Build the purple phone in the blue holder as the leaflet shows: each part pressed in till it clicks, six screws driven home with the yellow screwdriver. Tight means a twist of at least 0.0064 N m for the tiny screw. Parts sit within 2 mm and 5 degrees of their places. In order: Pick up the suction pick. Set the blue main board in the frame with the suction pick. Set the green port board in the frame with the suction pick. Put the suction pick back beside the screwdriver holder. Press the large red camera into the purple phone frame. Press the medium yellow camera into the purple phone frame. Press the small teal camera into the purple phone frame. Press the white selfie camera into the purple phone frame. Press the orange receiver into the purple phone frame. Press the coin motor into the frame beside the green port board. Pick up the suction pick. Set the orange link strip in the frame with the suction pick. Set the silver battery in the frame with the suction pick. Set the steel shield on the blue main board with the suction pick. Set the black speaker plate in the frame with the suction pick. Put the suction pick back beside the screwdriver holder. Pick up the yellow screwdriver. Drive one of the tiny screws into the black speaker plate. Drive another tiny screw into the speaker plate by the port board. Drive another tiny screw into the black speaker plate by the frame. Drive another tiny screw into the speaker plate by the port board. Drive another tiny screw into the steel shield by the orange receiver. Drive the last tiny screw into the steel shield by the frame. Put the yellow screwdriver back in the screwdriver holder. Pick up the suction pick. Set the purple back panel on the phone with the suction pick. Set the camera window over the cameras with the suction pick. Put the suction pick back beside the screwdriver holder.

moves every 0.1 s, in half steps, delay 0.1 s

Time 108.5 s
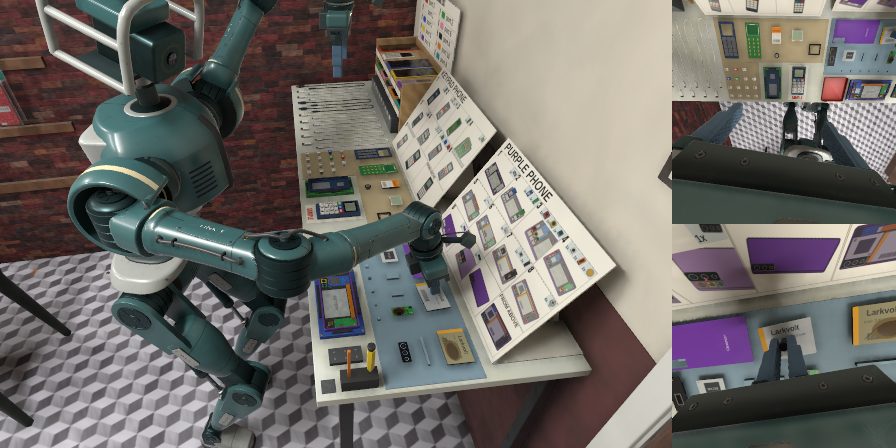C541 R550689411524597505519501402011e477621366 L499597507500600499489499401110e449567557

R500510500
hold
hold
R500498500
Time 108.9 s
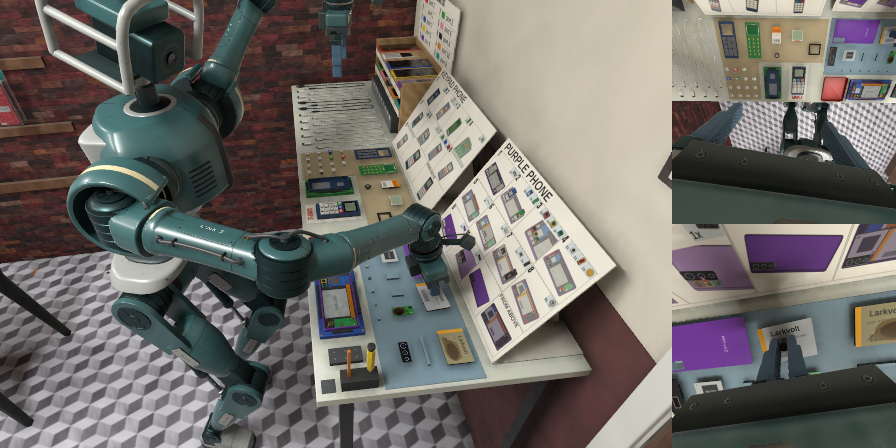C541 R550689411524597505519501402011e477621366 L499597507500600499489499401110e449567557

R498486500
R492476499
R477474498
R444480495500504500500
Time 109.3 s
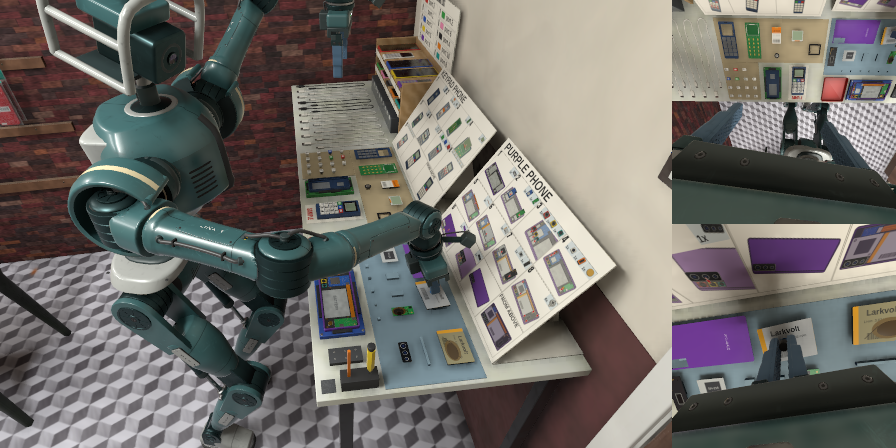C541 R549686411524597505519501402011e476619364 L499597507500600499489499401110e449567557

R412488492500506500500
R389494489e460472429
R374498488500504502500
R369500488500506502500
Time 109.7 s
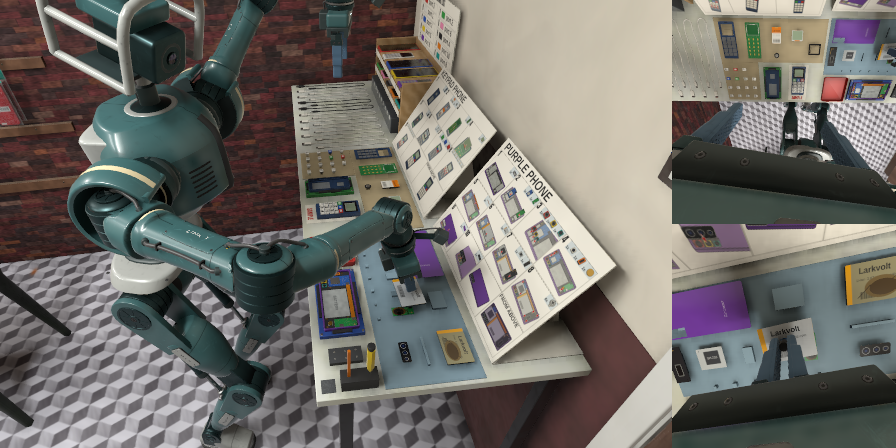C541 R530684409525597504516500401011e467613349 L499597507500600499489499401110e449567557

R369500488500506502500
R379504489500506502500
R393506489500506502500
R426510492
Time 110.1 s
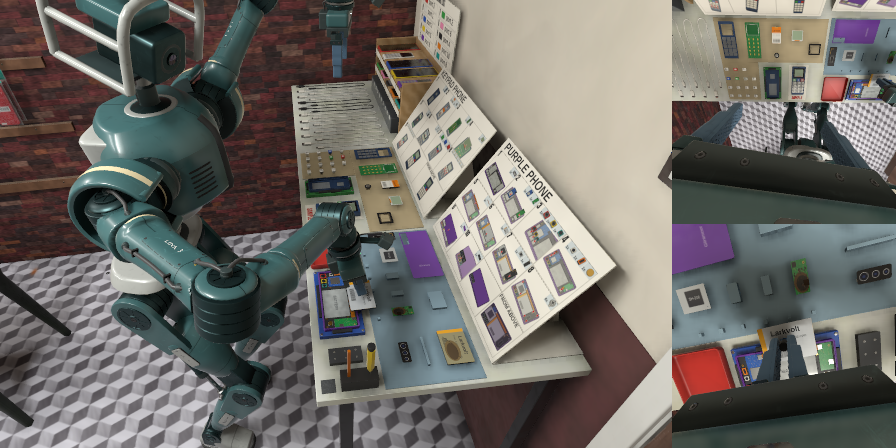C541 R503684407525597504512501401011e458613338 L499597507500600499489499401110e449567557

R457514497
R482512499
hold
hold
